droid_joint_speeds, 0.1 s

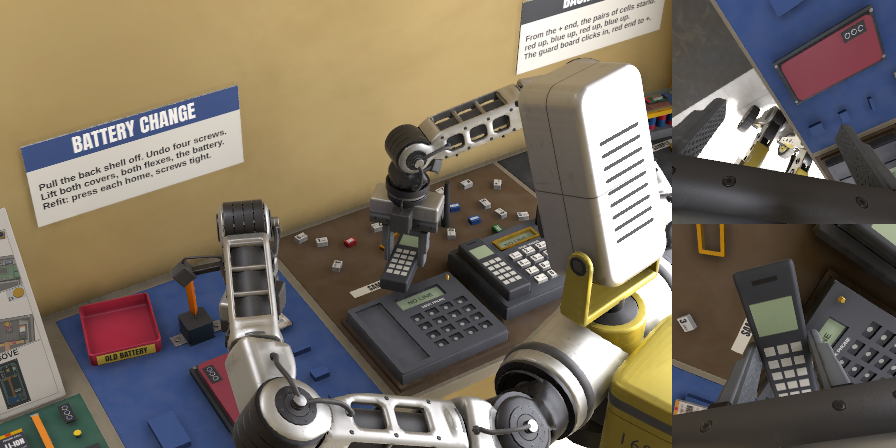R joints 121 29 -117 97 -64 77 -53, 449 -116 81, 1 0 -100, -93 -37 0, 45. L joints 132 56 -110 100 -65 101 -110, 410 280 186, 0 0 -100, 45 -89 0, 110. Torso joints 221. Base. Camera -405 1052 1235, 52 -61 -60, -77 -64 -1

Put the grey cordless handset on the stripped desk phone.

[-0.07, -0.44, 0.37, 0.16, 0.00, 0.03, -0.47, 0.68, 0.00, 0.00, 0.00, 0.00, 0.00, 0.00, 0.00, 0.00, 0.000, 0.000, 0.000, 0.00]
